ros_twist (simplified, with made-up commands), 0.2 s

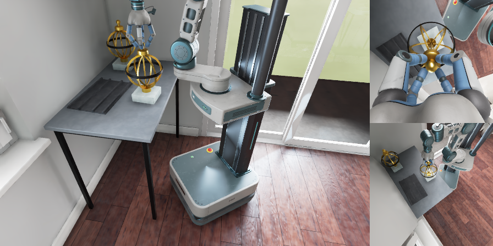R 329 -289 1074, 0 0 -100, 38 93 0, 35, tips 0 -27 157, 27 0 158, 0 27 158, -27 0 157. Base. Camera 653 804 1457, -37 -69 -62, -89 46 2

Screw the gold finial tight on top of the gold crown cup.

twist: {linear: {x: 0.000, y: 0.000, z: 0.000}, angular: {x: 0.00, y: 0.00, z: 0.00}}
gripper: {position: 0.026}
thumb: {thumb_x: 0.000, thumb_y: 0.010, thumb_z: 0.000}
index: {index_x: -0.013, index_y: 0.000, index_z: 0.000}
middle: {middle_x: 0.000, middle_y: -0.013, middle_z: 0.000}
ring: {ring_x: 0.013, ring_y: 0.000, ring_z: 0.000}
cmd_vel: {linear: {x: 0.000, y: 0.000}, angular: {z: 0.00}}
